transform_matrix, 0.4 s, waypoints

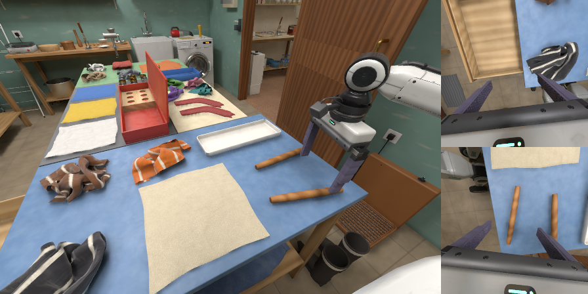R 360 -435 919, 2 -1 -100, 97 -24 3, 128. L 400 418 990, 0 0 -100, 0 -100 0, 128. Base. Head -25 38. Camera 148 -36 1276, 71 -33 -62, -42 -91 0
right matrix: 0.245 0.969 0.025 0.360 0.970 -0.245 -0.008 -0.435 -0.002 0.026 -1.000 0.919; gripper: 0.128
left matrix: 1.000 0.001 0.000 0.400 0.001 -1.000 0.000 0.418 0.000 0.000 -1.000 0.990; gripper: 0.128
base: 0.000 0.000 0.000
head: -0.435 0.663

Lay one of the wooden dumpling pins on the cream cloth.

right matrix: 0.260 0.966 0.000 0.355 0.966 -0.260 -0.003 -0.436 -0.003 0.001 -1.000 0.919
